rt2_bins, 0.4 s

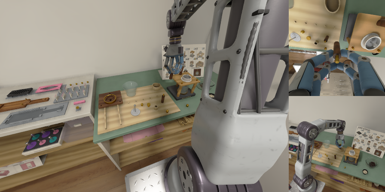R 755 -167 1030, -25 -4 -97, 15 -99 0, 14, tips 19 -14 146, 18 15 146, -18 5 142, -18 -5 142. Head -18 43. Camera 315 164 1313, 70 -23 -68, -31 -95 0

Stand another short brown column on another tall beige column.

0 108 79 148 129 129 100 255 128 128 128 128 128 128 128 128 128 128 128 128 128 128
